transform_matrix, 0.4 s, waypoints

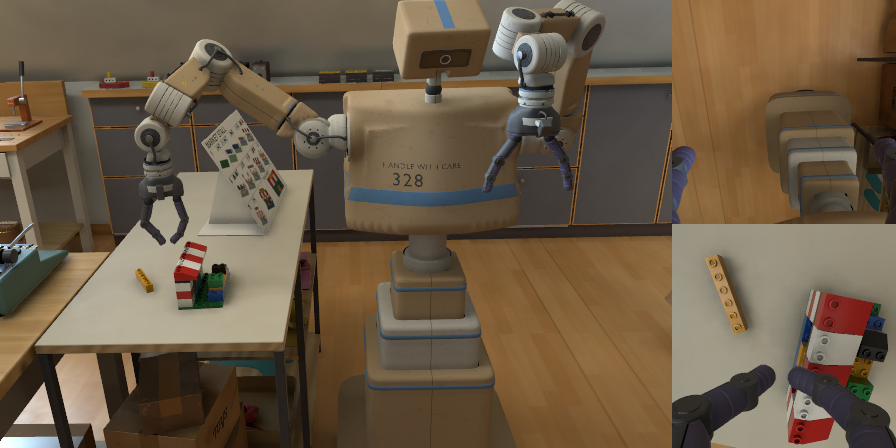R 223 -607 131, 0 0 -100, -22 97 0, 8, tips 0 -14 146, 0 11 147. L 388 129 293, 0 0 -100, 0 -100 0, 126, tips 0 75 146, 0 -74 147. Base. Camera 1483 -204 666, -93 -2 -38, -1 100 -3
right matrix: -0.975 -0.222 0.001 0.223 -0.222 0.975 0.003 -0.607 -0.002 0.003 -1.000 0.131; gripper: 0.008; thumb: 0.000 -0.014 0.146; index: 0.000 0.011 0.147
left matrix: 1.000 0.000 -0.002 0.388 0.000 -1.000 0.001 0.129 -0.002 -0.001 -1.000 0.293; gripper: 0.126; thumb: 0.000 0.075 0.146; index: 0.000 -0.074 0.147
base: 0.000 0.000 0.000

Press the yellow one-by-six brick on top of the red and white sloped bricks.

right matrix: -0.840 -0.542 0.004 0.198 -0.542 0.840 0.000 -0.687 -0.004 -0.002 -1.000 0.052; gripper: 0.039; thumb: 0.000 -0.028 0.146; index: 0.000 0.028 0.147
left matrix: 1.000 0.000 -0.001 0.388 0.000 -1.000 0.001 0.128 -0.001 -0.001 -1.000 0.293
